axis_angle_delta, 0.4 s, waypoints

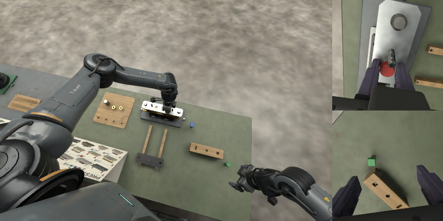R 350 -300 212, 0 0 -100, -98 18 0, 94. L 484 202 126, 1 1 -100, -94 -34 -1, 29. Base. Camera 206 31 939, 30 20 -93, 56 -83 0

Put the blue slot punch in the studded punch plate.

right position: 0.4 2.9 -1.1; rotation: -0.01 0.01 1.00 2.1; gripper: 5.4
left position: 0.9 1.3 2.6; rotation: -0.51 0.86 0.05 0.6; gripper: 6.9
base: 0.0 0.0 0.0
